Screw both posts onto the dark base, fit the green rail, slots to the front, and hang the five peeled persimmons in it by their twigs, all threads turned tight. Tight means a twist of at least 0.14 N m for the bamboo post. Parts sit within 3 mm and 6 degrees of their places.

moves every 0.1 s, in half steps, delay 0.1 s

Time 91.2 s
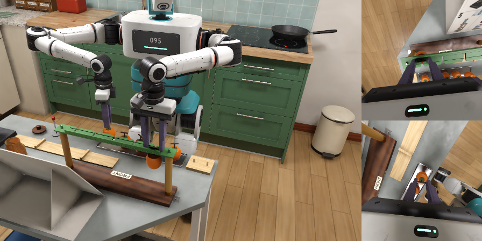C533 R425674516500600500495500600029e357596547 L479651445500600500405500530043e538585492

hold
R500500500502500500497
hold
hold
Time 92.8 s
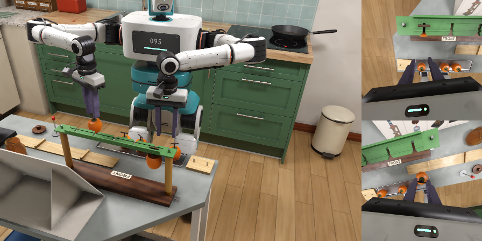C533 R417651493500600501419500558029e361589543 L489657472500600499401500513043e560584496

R483494446498462500500 L527564574500488500500e533516510
R484496454498472502500 L523558565500490500500
R488498465498484502500 L517542550502492500500
R492500474 L512530535502494500500
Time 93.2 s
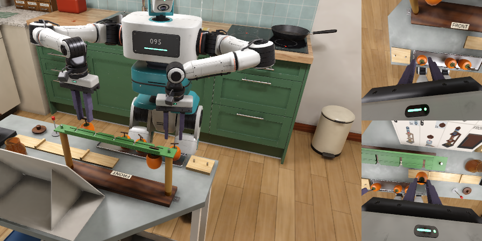C533 R413650482500600500405500532029e365589539 L495671488500600499400500504043e568588498

R497500485 L507516518
hold
hold
hold
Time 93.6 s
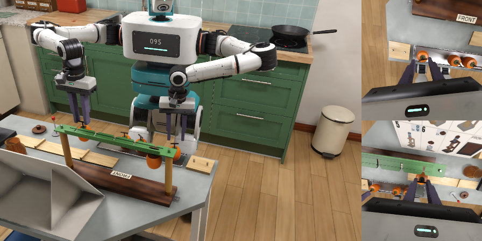C533 R412650478500600500405500530029e366589538 L497676493499600500400499502043e570590498

hold
R494498487 L496516501500494500500
R490498474 L493532505500490500500
R489500470e517492485 L493532503
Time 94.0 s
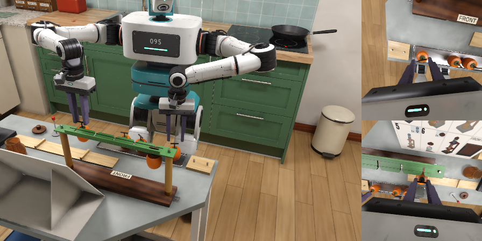C533 R411649476500600499405500530029e367589537 L496678493500600500400500499043e569591498

R489500470 L498524502500498500497
R489498470 L500512500
R491500472500500500500 L500504500
R494504479
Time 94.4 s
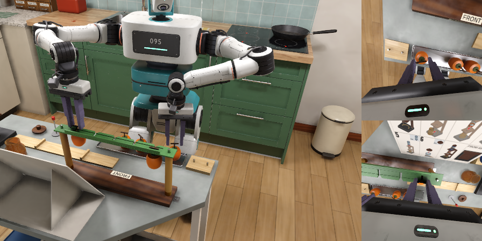C533 R409649470500600500405500530029e370589535 L496682493500600500400500497040e568593497

R497508485500500500513 L500500500500500500497
hold
L500500500500500500497
hold
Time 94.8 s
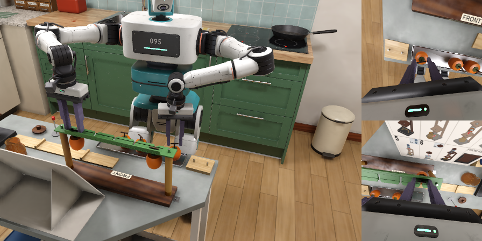C533 R408651467500600500405500530042e372589533 L495682493500600500400500497034e568593497

R498500500 L500500500500500500497
hold
L500500500500500500497
hold
L500496500500500500497
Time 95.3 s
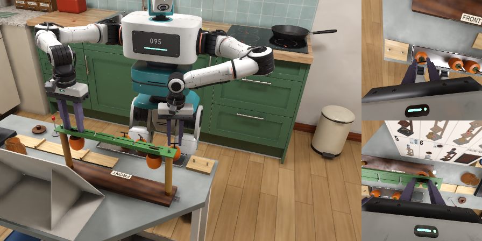C533 R408651467500600500405500530042e372589533 L495682493500600500400500497031e568593497

L500478500500500500497
L500456500500500500497
L500448500500500500497
L500452500
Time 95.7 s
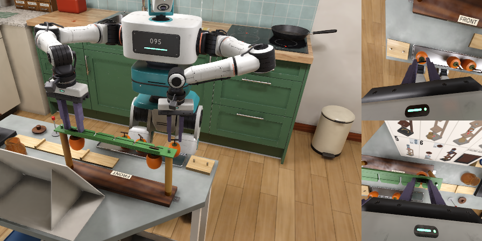C533 R408651467500600500405500530042e372589533 L495676493500600500400500497030e568591497

L500470500500500500497
hold
hold
L500500500
R500496500 L496496497500502500497
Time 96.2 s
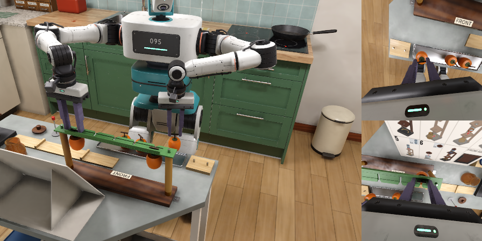C533 R408651467500600500405500530042e372589533 L496671493500600500400500497030e569589498

R500476500 L478482488500508500500
R502454500 L458464474500512500500
R506446509500498500500 L439450465500518500500e442470485
R515452519 L428442459500522500500
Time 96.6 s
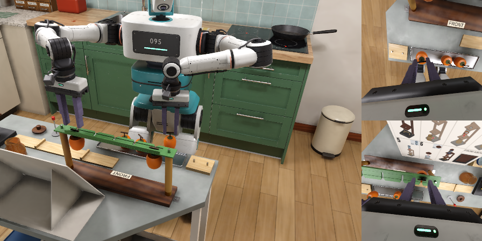C533 R409644467500600500405500530042e373587533 L489666489500600500400500503030e565587497

R525480533500498500500 L425438454500522500500
R535508545500498500500 L428442450500522500500
R545536557502496500500 L434454437498520500500
R550554562 L444466427498518502500
